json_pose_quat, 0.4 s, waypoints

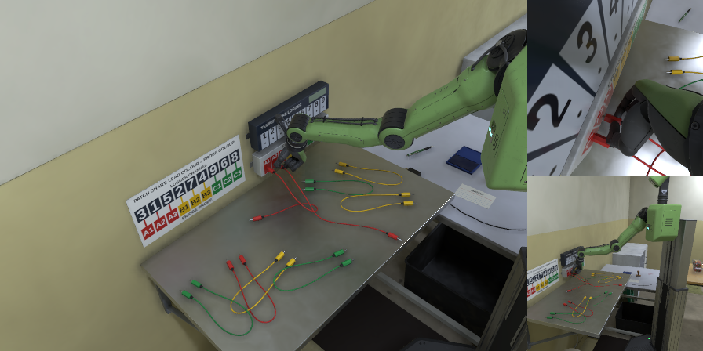R 643 -355 71, 61 23 -76, -43 -71 -56, 1, tips 18 36 106, 18 58 107, 7 45 62, -11 43 56. Base. Camera 360 767 1030, 22 -73 -65, -97 -22 -8
{"arm": {"position": [0.643, -0.355, 0.071], "rotation": [0.221, -0.886, 0.310, -0.265], "gripper": 0.001, "thumb": [0.018, 0.036, 0.106], "index": [0.018, 0.058, 0.107], "middle": [0.007, 0.045, 0.062], "ring": [-0.011, 0.043, 0.056]}, "base": [0.000, 0.000, 0.000]}

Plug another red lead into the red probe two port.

{"arm": {"position": [0.654, -0.361, 0.073], "rotation": [0.221, -0.885, 0.309, -0.267], "gripper": 0.000, "thumb": [0.021, 0.057, 0.093], "index": [0.023, 0.036, 0.091]}}
